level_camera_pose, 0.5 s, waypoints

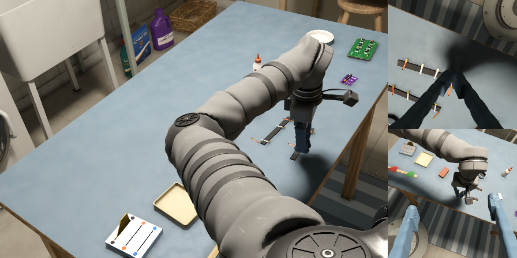R 325 415 622, -61 73 30, 18 -24 95, 124. L 202 725 746, 4 100 3, -42 5 -91, 1. Camera 767, -6 66 75, 100 9 0
R581604405439573530518476595124 L551681436504600503458505409001

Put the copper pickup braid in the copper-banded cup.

L534673444532590529511526404000
